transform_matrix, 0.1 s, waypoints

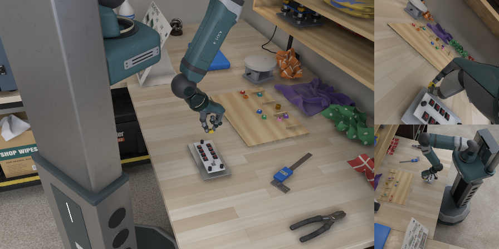R 349 -122 71, 2 4 -100, 87 -49 0, 4, tips 15 33 124, 16 58 126, 6 45 63. Base. Camera -430 -616 761, 64 49 -59, 62 -79 2
matrix: 0.493 0.870 0.024 0.349 0.869 -0.494 0.039 -0.122 0.046 0.002 -0.999 0.071; gripper: 0.004; thumb: 0.015 0.033 0.124; index: 0.016 0.058 0.126; middle: 0.006 0.045 0.063
base: 0.000 0.000 0.000

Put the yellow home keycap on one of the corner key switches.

matrix: 0.567 0.823 0.019 0.320 0.823 -0.567 0.034 -0.139 0.039 -0.004 -0.999 0.062; gripper: 0.000; thumb: 0.017 0.044 0.121; index: 0.018 0.047 0.122
